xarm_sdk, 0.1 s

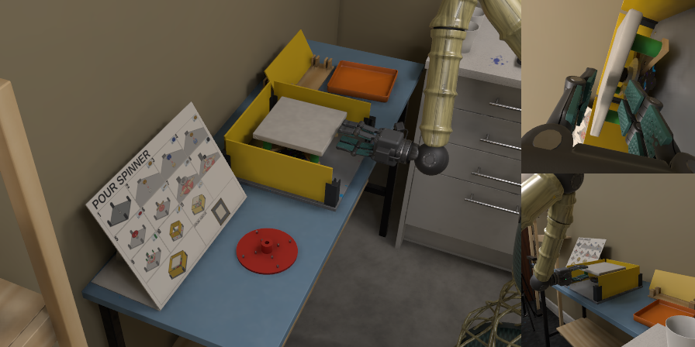R 670 -74 108, 100 -4 1, 1 0 -100, 42. Base. Camera 331 1327 1173, 30 -71 -64, -92 -38 -1
arm.set_servo_cartesian([670.3, -74.5, 108.4, -89.4, -0.1, -92.4])
arm.set_gripper_position(315)
base.move(0.0, 0.0, 0.0)

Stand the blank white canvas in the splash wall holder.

arm.set_servo_cartesian([672.5, -74.3, 107.8, -89.4, -0.1, -92.4])
